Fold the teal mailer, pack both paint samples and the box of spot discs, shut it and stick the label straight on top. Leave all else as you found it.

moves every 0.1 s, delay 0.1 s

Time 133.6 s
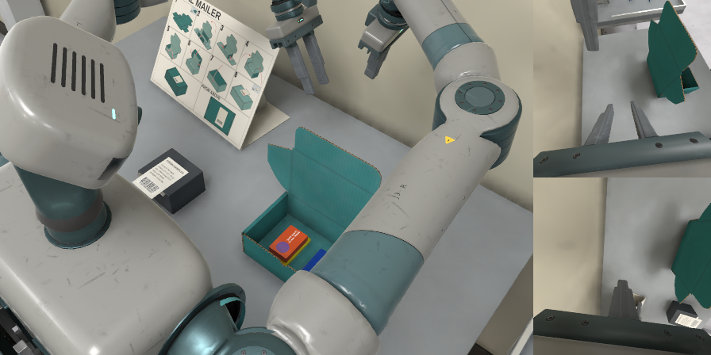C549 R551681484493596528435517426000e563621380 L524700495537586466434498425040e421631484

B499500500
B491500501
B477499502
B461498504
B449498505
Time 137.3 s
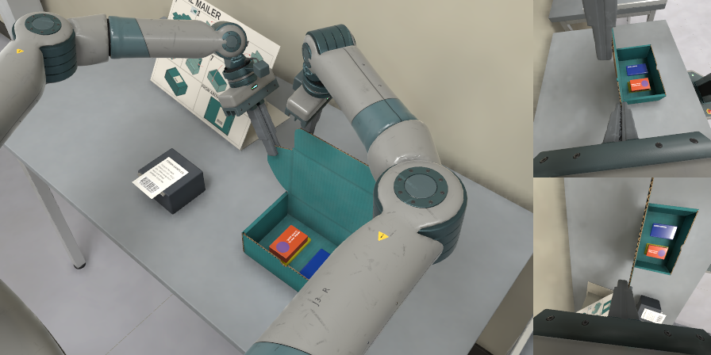C549 R514692449492595529437518424000e540626347 L500715459537587466436497423002e397639450

R475517468
R478528472
R485537480
R492543488
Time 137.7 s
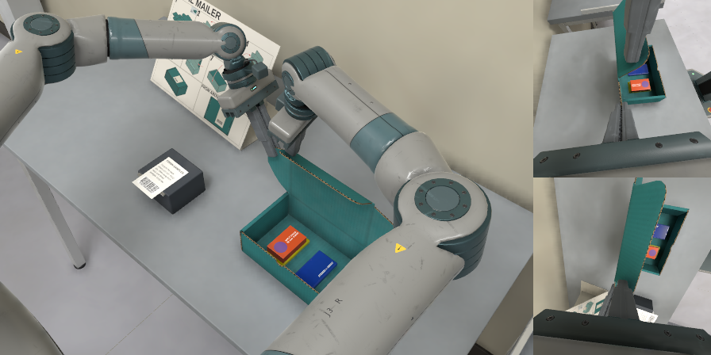C549 R507697441493595530437519425000e545625342 L499715458537587467435498424002e396639450

R501545497
R507543505
R512536511e491525511
R511530510e491520511
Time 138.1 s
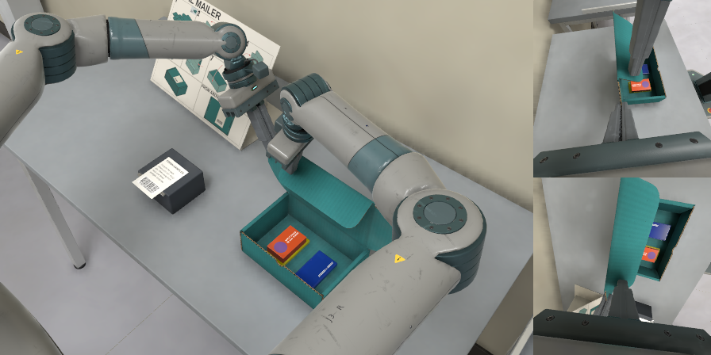C549 R507709440492595530437519424000e546633342 L500715458537587467436498424002e397639450

R500518496e498510503
R485507475e509499490
R477486456e518486480
R480468446e523474472
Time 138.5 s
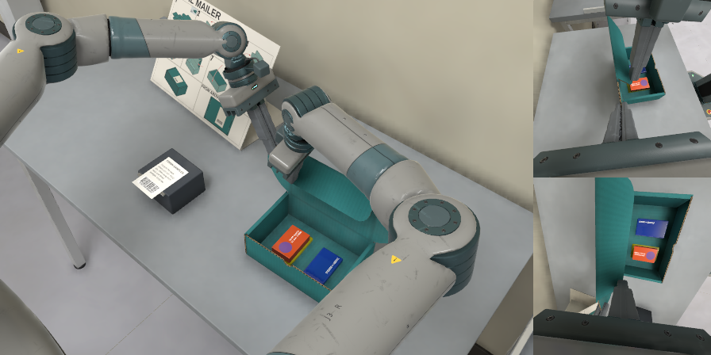C549 R506715438492595529437518424000e546636343 L500715459537587466436497423002e397639449

R498456444e528469462
R519450448500499500500
R537452453501494499500
R545458459502486496500
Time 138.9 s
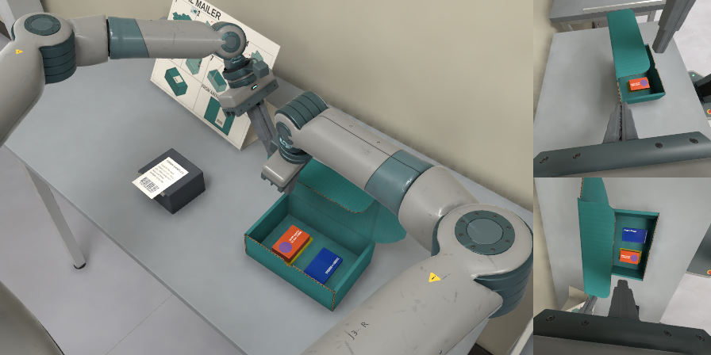C549 R507702421493595530438519424000e555627332 L500715458537587467436497423002e397639450

R543472469505476494500
R537486480507468491510
R531497489509464490508e516509469
R528502493509462489500
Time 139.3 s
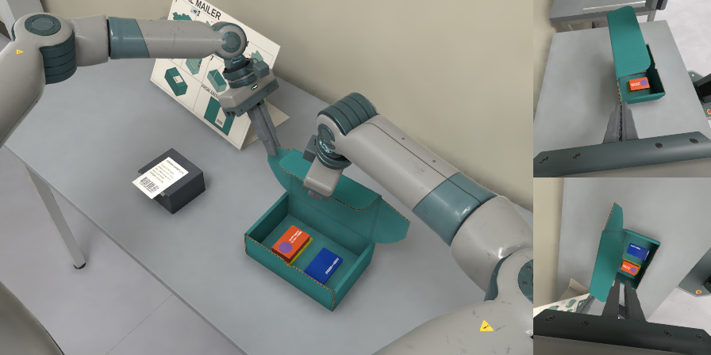C549 R520693412491594534461528412010e564623315 L500715458537587467437497423002e397639450

R527502494510462489500
R527502494510461489506
R527502494510461488500
R527503494510461488504
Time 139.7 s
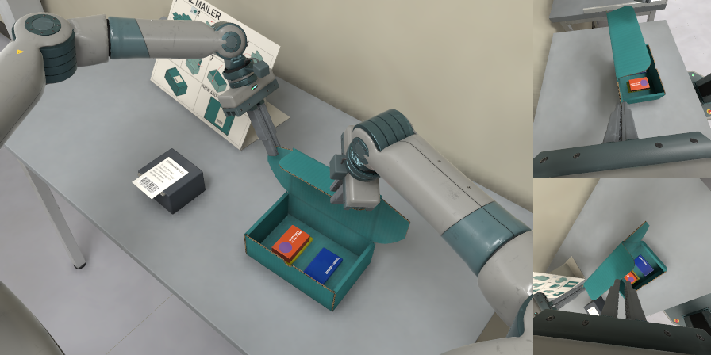C549 R529694411486591539505540408012e569627306 L500715458537587467436497423002e397639450

R526503494510461488500e507514481
R526503494511461489503
R527503494511461489500
R527503494511461489504
